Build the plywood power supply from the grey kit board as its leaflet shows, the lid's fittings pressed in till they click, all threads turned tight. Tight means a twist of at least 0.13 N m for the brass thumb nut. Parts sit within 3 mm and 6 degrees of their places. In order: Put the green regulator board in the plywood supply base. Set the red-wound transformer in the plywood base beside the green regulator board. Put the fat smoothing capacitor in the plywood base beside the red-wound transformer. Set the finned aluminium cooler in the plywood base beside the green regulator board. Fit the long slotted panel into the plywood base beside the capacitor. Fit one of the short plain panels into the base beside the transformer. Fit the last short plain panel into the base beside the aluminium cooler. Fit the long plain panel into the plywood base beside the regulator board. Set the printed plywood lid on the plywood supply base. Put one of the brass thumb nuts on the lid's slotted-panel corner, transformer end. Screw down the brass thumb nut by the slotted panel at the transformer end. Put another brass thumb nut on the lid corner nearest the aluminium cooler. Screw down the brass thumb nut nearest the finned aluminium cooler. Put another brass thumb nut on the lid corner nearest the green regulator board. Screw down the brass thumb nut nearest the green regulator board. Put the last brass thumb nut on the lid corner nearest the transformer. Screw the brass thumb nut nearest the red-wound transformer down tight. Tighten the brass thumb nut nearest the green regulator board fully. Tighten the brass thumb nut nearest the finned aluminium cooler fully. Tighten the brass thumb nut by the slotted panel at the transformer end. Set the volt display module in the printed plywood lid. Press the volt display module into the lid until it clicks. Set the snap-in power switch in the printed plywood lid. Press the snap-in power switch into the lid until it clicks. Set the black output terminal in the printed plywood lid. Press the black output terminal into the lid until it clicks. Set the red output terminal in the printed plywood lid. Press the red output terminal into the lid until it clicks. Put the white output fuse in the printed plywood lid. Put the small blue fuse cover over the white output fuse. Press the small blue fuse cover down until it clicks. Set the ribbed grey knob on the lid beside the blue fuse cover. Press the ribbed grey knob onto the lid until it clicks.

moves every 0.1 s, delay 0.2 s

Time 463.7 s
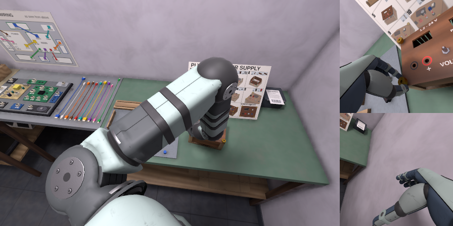C552 R631553207500600500568500573081t513490603i518589604m503590605r489590602e559502209 L524668353500600501526501403006t512474605i513447606m506464563r492466556e521554314 E543552

Lt501490497i501509497m500500498r500500498
Lt502486496i502511496m500500497
Lr500500497
L499500500500504500500m500500497
L499500500500511499500r500500498
L498499500500520499500m500500497r500500498
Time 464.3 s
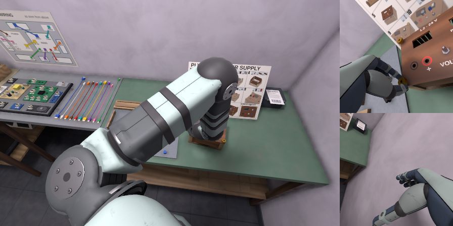C552 R631553207500600500568500573081t513490603i518589604m503590605r489590602e559502209 L524668353500600501526501403005t512474605i513449606m506463560r492466554e521554314 E543552

L499500500500528500500
L499500500500534500500t500488497i502511496m500500497r500500498
L499500500500536500500
L499500499499536500500m500500498r500500498
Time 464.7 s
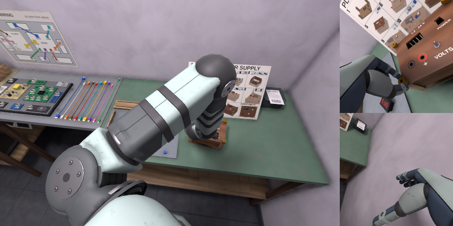C552 R631553207500600500568500573081t513490603i518589604m503590605r489590602e559502209 L524668353500600501499501400004t514473605i513449606m506463557r492466551e520553315 E543552

L499500499499536500500m500500498r500499498
L499501499500536499500
L499501499500536499500
L500500499500531499500t498489496i502512496m500499499r500499499
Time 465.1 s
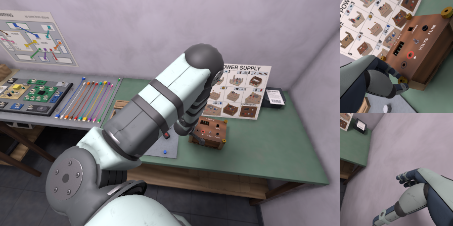C552 R631553207500600500568500573081t513490603i518589604m503590605r489590602e559502209 L524668353500600501450500414004t514472605i513448606m506463555r492466549e514551321 E543552

L500499499500523499500
L500500499499516500500
L500500499499513500500
L500500499500512500500
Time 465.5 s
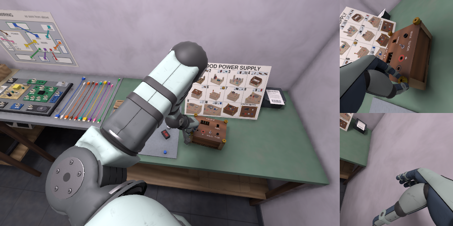C552 R631553207500600500568500573081t513490603i518589604m503590605r489590602e559502209 L524668353501600502418502442004t515472605i513448606m506462553r492465548e508554327 E543552

L499499499500497500500
Lt496489497r500499499
hold
hold
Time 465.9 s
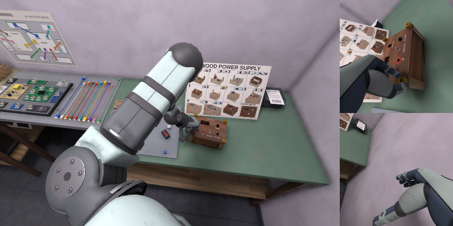C552 R631553207500600500568500573081t513490603i518589604m503590605r489590602e559502209 L524668353501600501413501451004t515472604i513448606m506462553r492465548e507555328 E543552

hold
Lt498493498i501508498
Lt499498500i500502500
Lt500501500i500499500
hold
Lt500501499i500500499
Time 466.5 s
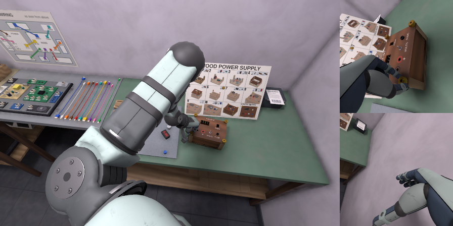C552 R631553207500600500568500573081t513490603i518589604m503590605r489590602e559502209 L524667353501600501415501448005t514473605i513447606m506462553r492464547e507554328 E543552

L499500500t500501500i500499500
Lt500504500i500496500
Lt499507500i500494500m500501503r500501503
Lt499505500i500496500m500501506r500502505
Lm500502506r500502506
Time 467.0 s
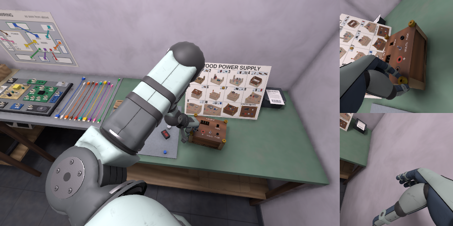C552 R631553207500600500568500573081t513490603i518589604m503590605r489590602e559502209 L524668353501600501415501448009t514475605i513445606m506462553r492464547e507554328 E543552

Lm499500505r500501505
Lm499500504r500501504
Lm500500502
L499497499m500500502
